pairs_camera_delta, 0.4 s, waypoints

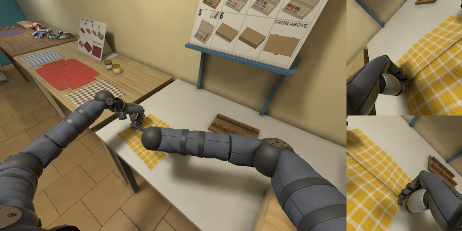R -14 138 644, -1 70 71, 56 -58 59, 0, tips 15 37 124, 20 48 125, 3 50 125, -13 47 122, -28 49 109. L -170 39 749, 3 72 70, -77 46 -44, 0, tips 13 -44 123, 22 -46 124, 4 -49 126, -12 -47 122, -28 -49 109. Base. Head 15 44. Camera 563, 0 -72 -69

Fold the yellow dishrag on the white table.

R: position x=+1 y=+1 z=+1 rotation rx=-0.5 ry=+0.2 rz=-0.1 thumb thumb_x=+4 thumb_y=+31 thumb_z=-14 index index_x=-1 index_y=-16 index_z=-8 middle middle_x=+2 middle_y=-8 middle_z=-4 ring ring_x=+0 ring_y=+0 ring_z=+0 little little_x=+1 little_y=+1 little_z=+0 | L: position x=-1 y=+0 z=+2 rotation rx=-0.5 ry=-0.2 rz=+0.1 thumb thumb_x=+5 thumb_y=-22 thumb_z=-11 index index_x=-3 index_y=+14 index_z=-6 middle middle_x=+1 middle_y=+9 middle_z=-5 ring ring_x=+0 ring_y=+0 ring_z=+0 little little_x=+0 little_y=-1 little_z=+0 | base forward=+0 left=+0 turn_left=+0.0 | head pan=-0.2 tilt=+0.0
